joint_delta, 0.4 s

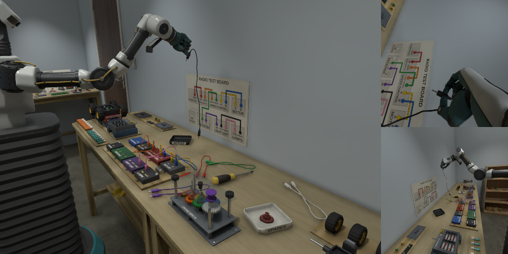R joints 83 21 60 37 -83 -76, 724 -386 483, 70 -28 -66, 49 85 16, 0, tips 18 35 106, 19 56 108, 6 45 62, -10 44 55, -22 42 50. Torso joints 341. Base. Camera 26 -1403 533, 53 79 -31, 82 -57 -3

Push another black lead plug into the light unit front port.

R483501448686622355501t502520487i504481486m500500500r500500499l501500501
